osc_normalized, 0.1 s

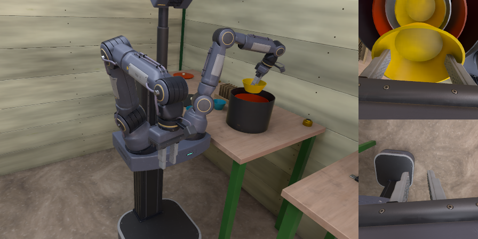R 481 -254 247, 0 0 -100, 18 -98 0, 30. L 80 560 267, -31 -14 -94, 43 -90 0, 92. Base. Camera 989 -566 681, -74 50 -44, 53 84 6

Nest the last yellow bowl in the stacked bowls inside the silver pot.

[0.000, 0.000, 0.000, 0.000, 0.000, 0.000, 0.46, -0.001, 0.001, -0.038, 0.000, 0.000, 0.000, -0.70, 0.000, 0.000, 0.000]
